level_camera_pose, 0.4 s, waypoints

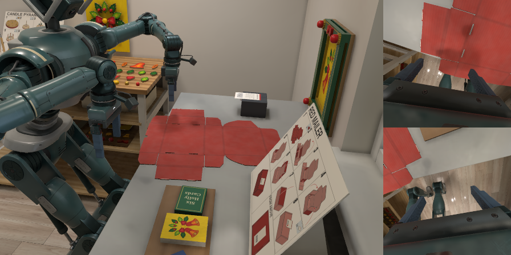R -221 464 816, 0 100 0, -17 0 -99, 110. L -70 511 1325, 1 100 -1, -4 -1 -100, 110. Base. Camera 1408, 1 45 89, 100 -2 0
R445616454500600500483500401110 L483628581501600499496499400110 B500500500

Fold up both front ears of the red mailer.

R448618458500600500484500401070 L483629581500600499496499400070
